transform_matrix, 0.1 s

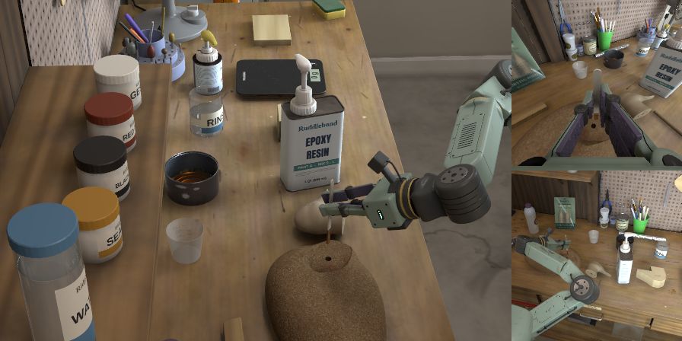R 750 -87 1077, 71 -52 -48, -59 -81 1, 8. Base. Camera 952 1031 1980, -5 -80 -59, -100 7 0
matrix: 0.386 -0.592 0.707 0.750 -0.278 -0.806 -0.523 -0.087 0.879 0.005 -0.476 1.077; gripper: 0.008
base: 0.000 0.000 0.000

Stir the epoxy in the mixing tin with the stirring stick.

matrix: 0.386 -0.593 0.707 0.750 -0.278 -0.806 -0.523 -0.079 0.879 0.005 -0.476 1.064; gripper: 0.000
